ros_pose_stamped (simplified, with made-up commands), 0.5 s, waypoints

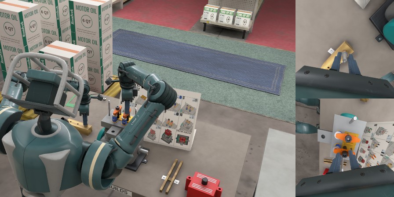R 442 -116 281, 1 -1 -100, 91 42 0, 25. L 511 159 76, 0 0 -100, -86 -51 0, 22. Base. Camera -722 -667 1165, 79 31 -54, 39 -92 5
right_pose: {position: {x: 0.4419, y: -0.1163, z: 0.2813}, orientation: {x: 0.539, y: 0.843, z: -0.002, w: 0.005}}
right_gripper: {position: 0.0252}
left_pose: {position: {x: 0.5109, y: 0.1594, z: 0.0760}, orientation: {x: -0.867, y: 0.497, z: 0.000, w: 0.000}}
left_gripper: {position: 0.0222}
base: {forward: 0.0000, left: 0.0000, turn_left: 0.000}

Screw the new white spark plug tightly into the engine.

right_pose: {position: {x: 0.4415, y: -0.1162, z: 0.2844}, orientation: {x: 0.538, y: 0.843, z: -0.002, w: 0.005}}
left_pose: {position: {x: 0.5109, y: 0.1595, z: 0.0793}, orientation: {x: -0.867, y: 0.497, z: 0.000, w: 0.000}}
left_gripper: {position: 0.0003}
base: {forward: 0.0001, left: 0.0000, turn_left: 0.000}
